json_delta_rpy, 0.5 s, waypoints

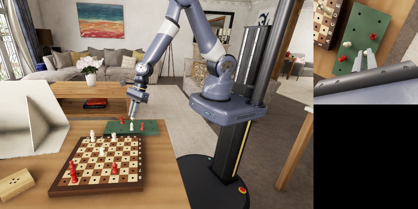R 511 -58 846, 32 12 -94, 35 -94 0, 10. Base. Camera 683 601 1182, -38 -84 -39, -92 40 4

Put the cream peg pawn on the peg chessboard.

{"arm": {"position": {"x": 0.6, "y": 1.6, "z": 8.5}, "grip": 0.00}, "base": {"forward": 0.0, "left": -0.2, "turn_left": 0.0}}
